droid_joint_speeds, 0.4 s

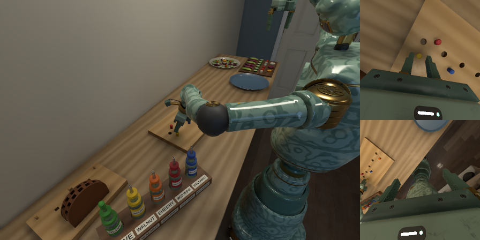R joints 164 57 -115 107 -105 148 -155, 310 -302 461, 0 0 -100, -56 -83 0, 110. L joints 94 46 -105 97 -134 81 51, 545 269 78, 30 9 -95, 28 -96 0, 31. Torso joints 386. Base. Camera 131 814 653, 47 -64 -61, -82 -58 -2

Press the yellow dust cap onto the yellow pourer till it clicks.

[0.00, 0.00, 0.00, 0.00, 0.00, 0.00, 0.00, 0.00, -0.16, -0.03, -0.01, -0.09, -0.07, -0.14, 0.07, 0.72, 0.000, 0.000, 0.000, 0.000]
